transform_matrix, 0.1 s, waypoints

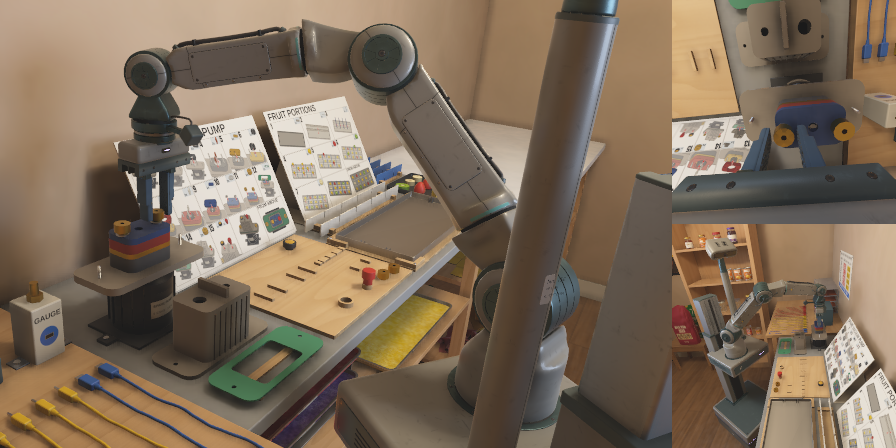R 495 410 198, 0 0 -100, -55 84 0, 32. Base. Camera -482 594 563, 82 -44 -35, -44 -89 9
matrix: -0.838 -0.545 -0.002 0.495 -0.545 0.838 -0.004 0.410 0.004 -0.002 -1.000 0.198; gripper: 0.032
base: 0.000 0.000 0.000

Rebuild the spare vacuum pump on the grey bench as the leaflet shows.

matrix: -0.843 -0.538 -0.004 0.496 -0.538 0.843 -0.006 0.410 0.006 -0.003 -1.000 0.198; gripper: 0.000
